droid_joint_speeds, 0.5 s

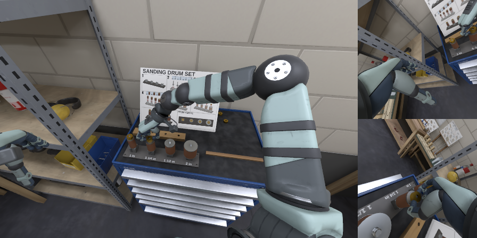R joints 135 24 36 100 8 -31 -73, 499 -60 103, -1 0 -100, 24 97 0, 10, tips 14 23 90, 15 55 91, 6 36 55, -9 34 49. L joints 169 45 60 126 73 -23 -13, 399 198 272, 1 -1 -100, -100 0 -1, 81, tips 13 10 103, 18 -89 104, 3 -89 105, -11 -90 102. Torso joints 769. Base. Camera 130 -32 548, 67 -29 -68, -39 -92 0

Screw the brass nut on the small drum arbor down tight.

[0.25, -0.35, 0.21, 0.48, 0.90, 1.05, 2.09, 1.00, 0.000, 0.000, 0.000, 0.000, 0.000, 0.000, 0.000, 0.001, -0.002, 0.000, 0.002, -0.003, 0.00, 0.00, 0.00, 0.00, 0.00, 0.00, 0.00, 0.00, 0.000, 0.000, 0.000, 0.000, 0.000, 0.000, 0.000, 0.000, 0.000, 0.000, 0.000, 0.000, 0.000, 0.000, 0.000, 0.000]
